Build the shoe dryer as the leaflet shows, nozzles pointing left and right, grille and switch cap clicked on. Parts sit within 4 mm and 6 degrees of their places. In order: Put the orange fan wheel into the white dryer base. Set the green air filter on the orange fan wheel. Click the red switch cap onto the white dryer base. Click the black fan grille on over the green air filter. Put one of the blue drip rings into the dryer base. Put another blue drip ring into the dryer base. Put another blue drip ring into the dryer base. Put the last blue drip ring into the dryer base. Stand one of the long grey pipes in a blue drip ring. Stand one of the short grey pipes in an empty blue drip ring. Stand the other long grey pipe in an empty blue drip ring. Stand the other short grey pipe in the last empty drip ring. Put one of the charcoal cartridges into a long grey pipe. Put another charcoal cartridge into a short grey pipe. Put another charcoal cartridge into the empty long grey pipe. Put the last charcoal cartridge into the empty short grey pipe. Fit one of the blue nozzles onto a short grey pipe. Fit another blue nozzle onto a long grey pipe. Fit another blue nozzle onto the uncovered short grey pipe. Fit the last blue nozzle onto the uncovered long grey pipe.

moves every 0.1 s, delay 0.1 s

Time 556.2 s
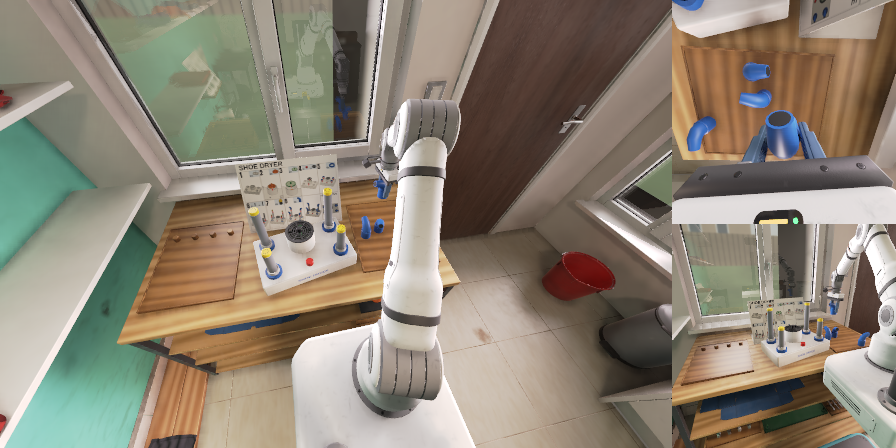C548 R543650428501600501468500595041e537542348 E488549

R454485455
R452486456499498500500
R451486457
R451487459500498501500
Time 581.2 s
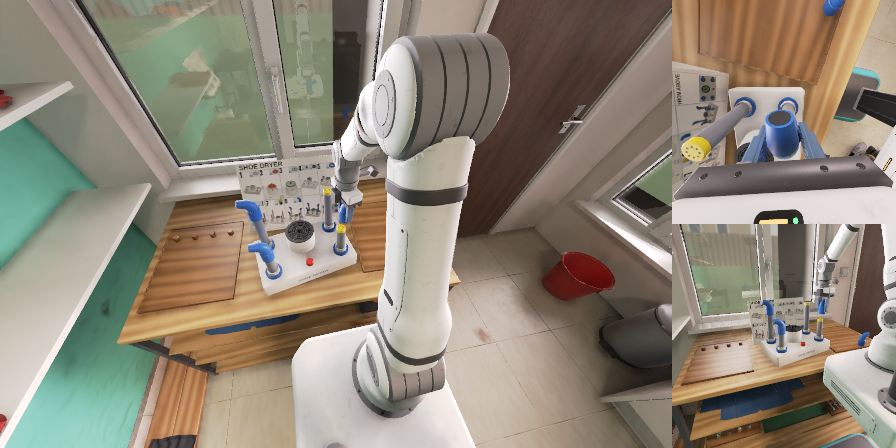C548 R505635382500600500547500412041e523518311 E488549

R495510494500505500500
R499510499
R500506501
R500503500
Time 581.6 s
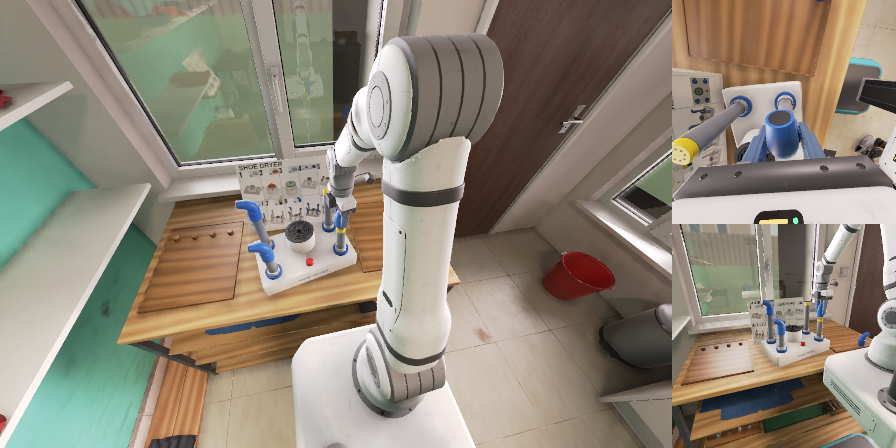C548 R502638379501600500541499409041e521518310 E488549

R500502499
hold
hold
hold
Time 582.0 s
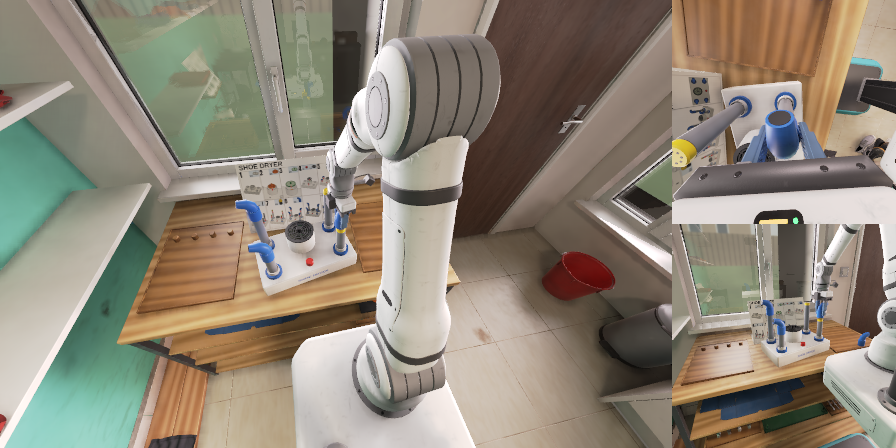C548 R502639379501600500541500409041e521518311 E488549

hold
R501502500
R501504499
R501505498
R500505498
R500505499
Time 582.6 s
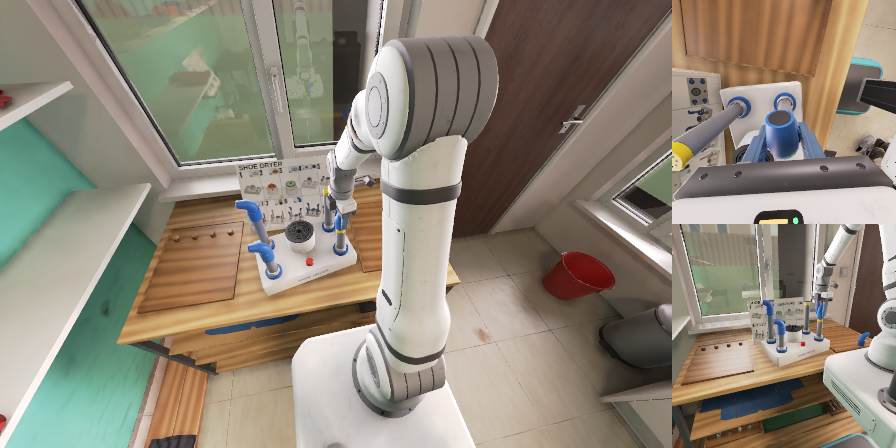C548 R503640379501600500542500409041e521519312 E488549

R500506500
R500506500
R500505500
R500505500
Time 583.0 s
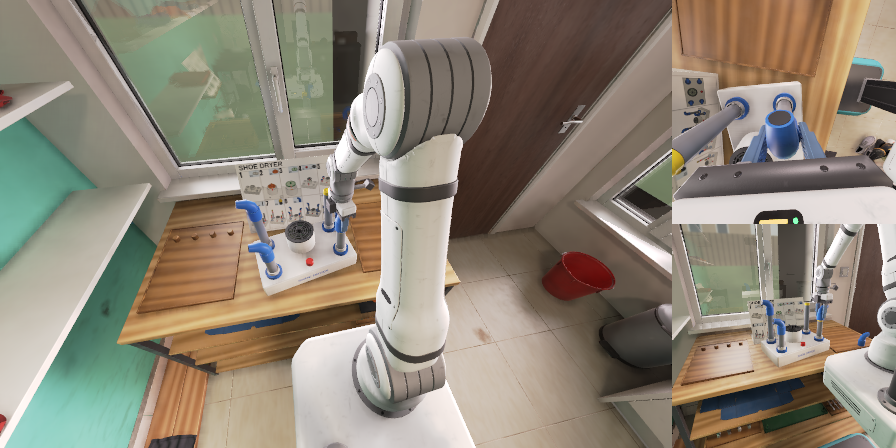C548 R503643378501600500542500409041e521519313 E488549

R500505500
R500505500
R500505500
R500505500
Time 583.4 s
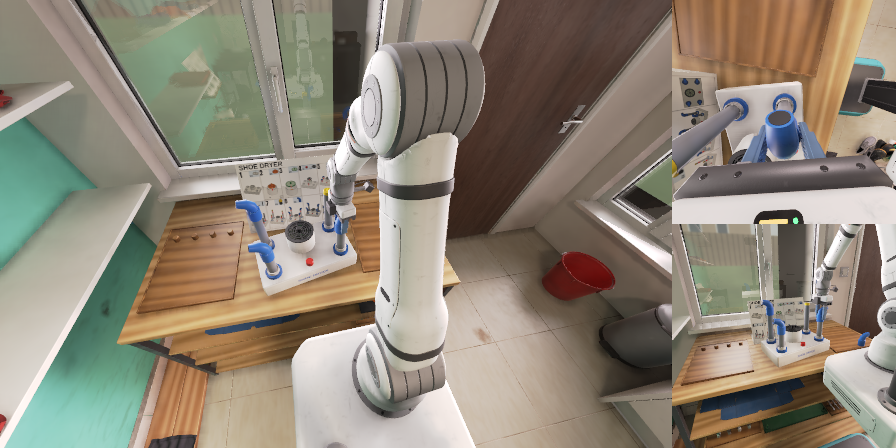C548 R503645379501600500542500409041e520520315 E488549

R500505500
R500505500
R501505500
R501505499
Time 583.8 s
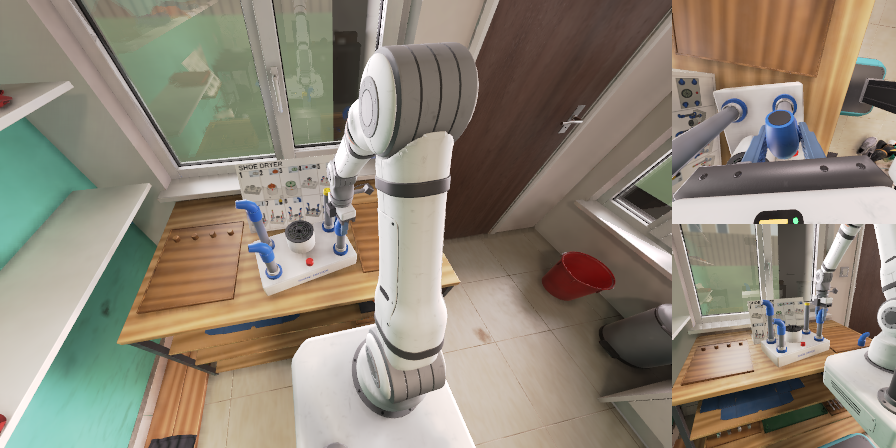C548 R503647379501600500542500409041e520521316 E488549

R500505499
R499505500
R500504500
hold
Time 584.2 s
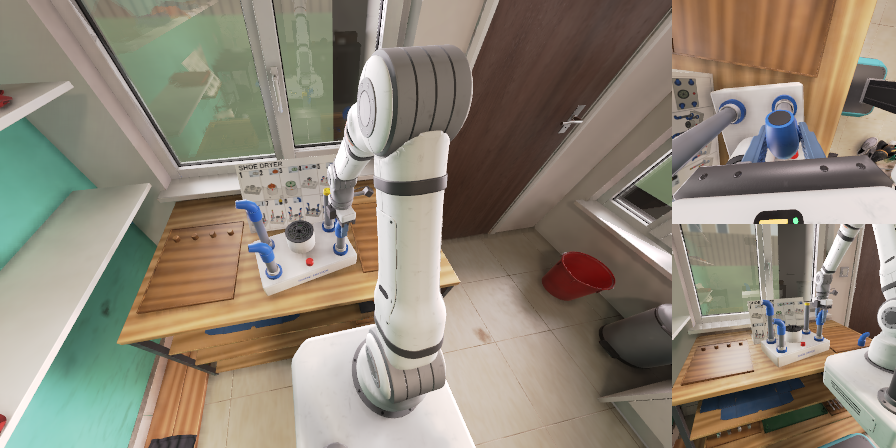C548 R503650378501600500542500409041e519522318 E488549

R500501500
hold
hold
hold
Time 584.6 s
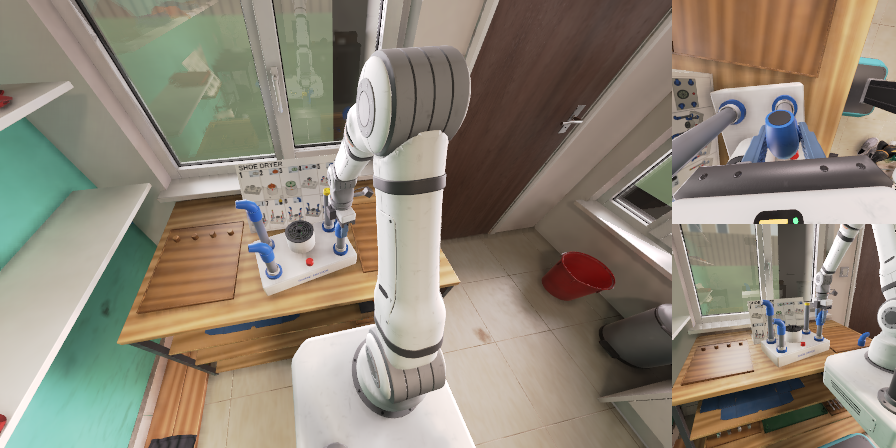C548 R503650379501600500542500409041e519522318 E488549

R500500500
hold
hold
hold
R500500500500500500513
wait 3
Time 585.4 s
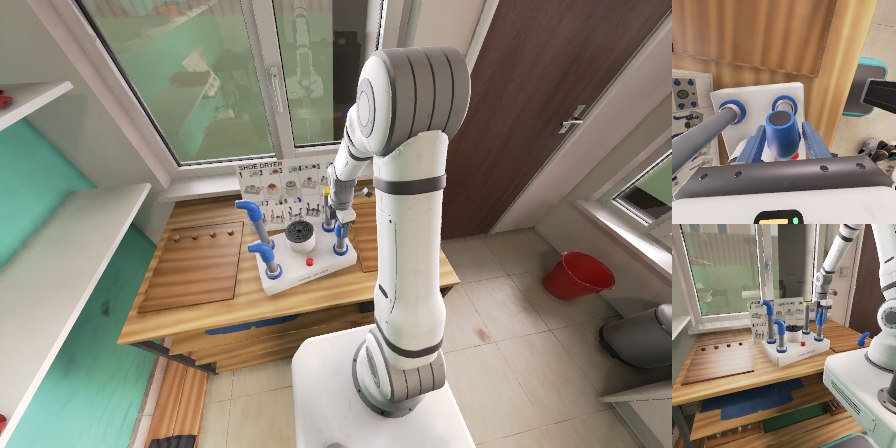C548 R503650379501600500542500409054e519522318 E488549

R500497500
R500491500
R500482499
R500469499
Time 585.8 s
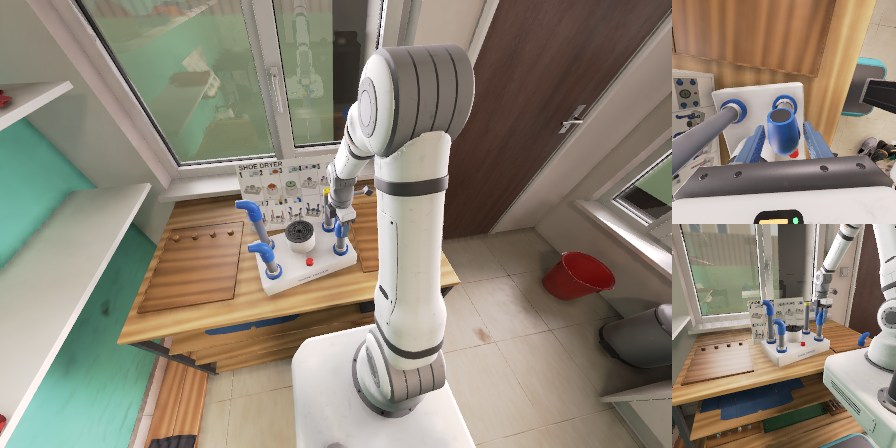C548 R503648379501600500542500409054e520521317 E488549

R501461500
R501460500
R507466500500500500508
R521474500500501500500
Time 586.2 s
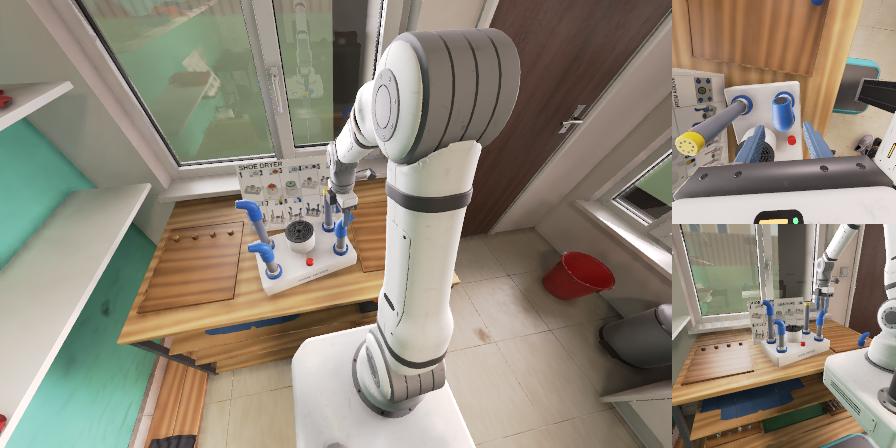C548 R503632379501600500542500409054e522517308 E488549

R535483499500502500500
R544494499500503500500
R548505499500504500500
R552518500500504500500
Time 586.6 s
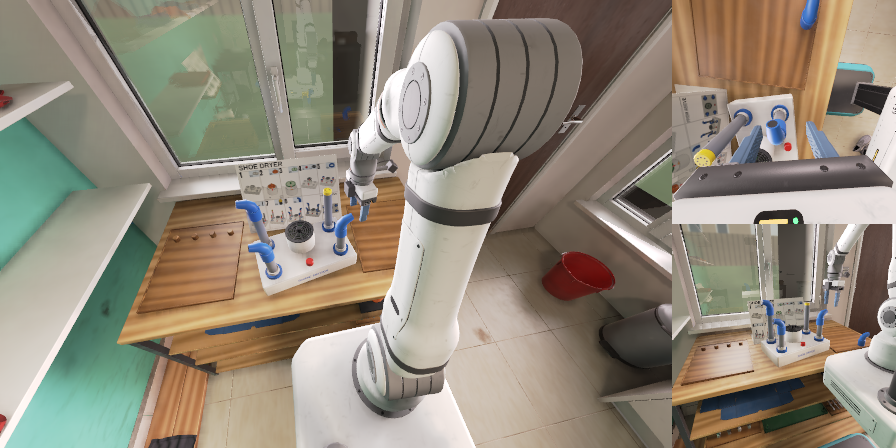C548 R519626379500600500538500408062e527515302 E488549

R554528500500505500500
R553534500499506499500
R551537500500506499500
R549540499500506499500
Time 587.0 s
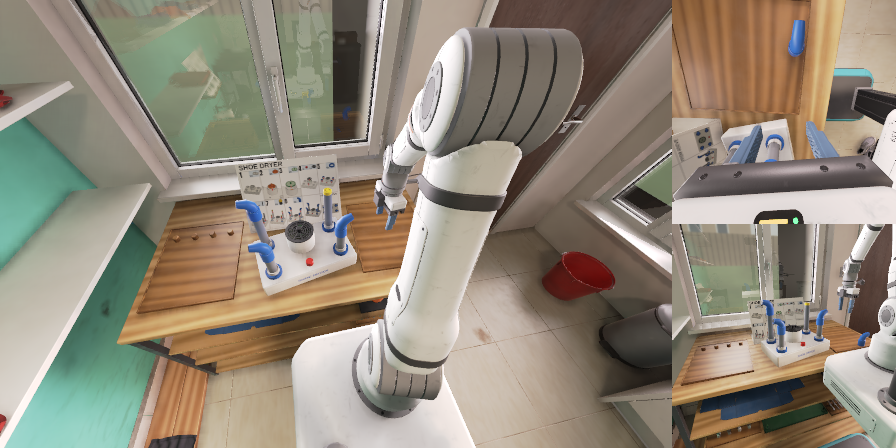C548 R541638379499600500531500405062e534517308 E488549

R549541499500506499500
R548541500500505499500
R546539500500505499500
R540534499500504499500
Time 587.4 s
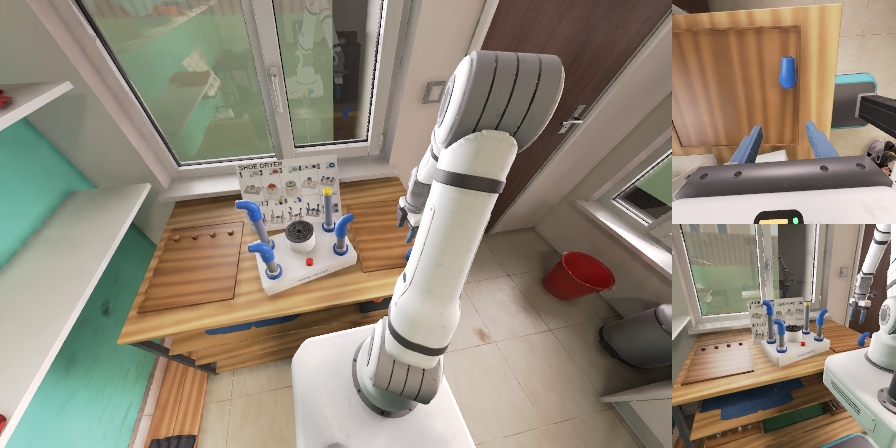C548 R561655379499600500523500403062e543523321 E488549

R531527500501503499500
R520519500
R512511500
R506505500
